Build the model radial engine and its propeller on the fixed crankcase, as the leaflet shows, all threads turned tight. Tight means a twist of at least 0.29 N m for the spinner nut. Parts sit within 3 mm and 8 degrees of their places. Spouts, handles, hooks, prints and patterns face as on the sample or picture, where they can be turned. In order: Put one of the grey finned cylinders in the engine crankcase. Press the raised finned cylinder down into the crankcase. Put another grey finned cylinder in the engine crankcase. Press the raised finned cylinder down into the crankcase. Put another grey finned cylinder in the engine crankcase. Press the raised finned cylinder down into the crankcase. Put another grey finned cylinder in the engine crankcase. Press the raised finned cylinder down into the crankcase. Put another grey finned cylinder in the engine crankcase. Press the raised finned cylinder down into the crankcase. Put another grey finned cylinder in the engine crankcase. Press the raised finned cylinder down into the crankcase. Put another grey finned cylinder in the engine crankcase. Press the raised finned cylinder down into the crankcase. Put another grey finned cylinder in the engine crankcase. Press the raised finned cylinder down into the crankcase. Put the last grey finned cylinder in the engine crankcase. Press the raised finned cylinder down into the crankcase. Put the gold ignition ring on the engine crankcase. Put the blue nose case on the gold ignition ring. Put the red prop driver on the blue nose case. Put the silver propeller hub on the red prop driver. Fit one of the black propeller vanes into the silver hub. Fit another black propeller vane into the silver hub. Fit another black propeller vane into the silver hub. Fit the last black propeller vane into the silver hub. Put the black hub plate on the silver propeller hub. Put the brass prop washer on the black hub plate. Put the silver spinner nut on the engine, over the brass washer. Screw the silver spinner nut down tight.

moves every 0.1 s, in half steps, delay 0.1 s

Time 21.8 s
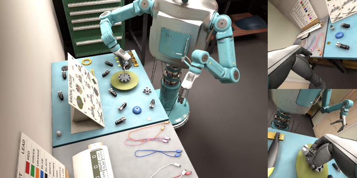C547 R488720509500600500591500459018t515529624i521563625m503563625e454678586 L569709439500600500549500587096t515512623i521394624m504394625e641702470

hold
hold
hold
R500506500500498498500
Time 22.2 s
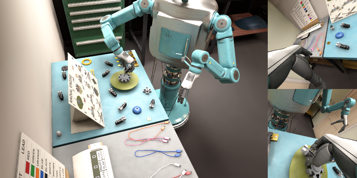C547 R491722506500600500591500460018t515529624i521563625m503563625e455681582 L569709439500600500549500587096t515512623i521394624m504394625e641702470

R500510498500494498500
R500512498
R498510500
R498508502502500500500
